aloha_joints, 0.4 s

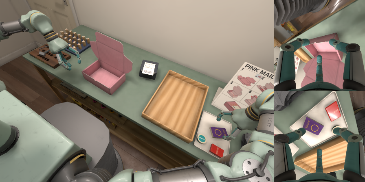R joints 103 57 -102 50 -121 114 18, 538 -574 117, 0 0 -100, -46 89 0, 85, tips 0 -50 146, 44 25 147, -44 26 147. L joints 106 75 -95 112 -87 95 98, 403 296 162, 0 -50 -87, 1 87 -50, 62, tips 0 39 146, 34 -19 146, -34 -19 147. Torso joints 270. Base. Camera 104 -279 680, 54 26 -80, 52 -85 7
[1.849, 1.303, -1.665, 1.954, -1.522, 1.652, 1.711, 0.44, 0.000, 0.039, 0.146, 0.034, -0.019, 0.146, -0.034, -0.019, 0.147, 1.795, 0.990, -1.783, 0.873, -2.119, 1.990, 0.310, 0.60, 0.000, -0.050, 0.146, 0.044, 0.025, 0.147, -0.044, 0.026, 0.147, 0.270, 0.000, 0.000, 0.000]

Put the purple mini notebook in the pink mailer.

[1.848, 1.310, -1.666, 1.953, -1.520, 1.654, 1.702, 0.44, 0.000, 0.039, 0.147, 0.034, -0.019, 0.146, -0.034, -0.019, 0.147, 1.801, 0.995, -1.783, 0.894, -2.124, 1.993, 0.323, 0.60, 0.000, -0.050, 0.146, 0.044, 0.025, 0.147, -0.043, 0.025, 0.147, 0.270, 0.015, -0.034, 0.018]
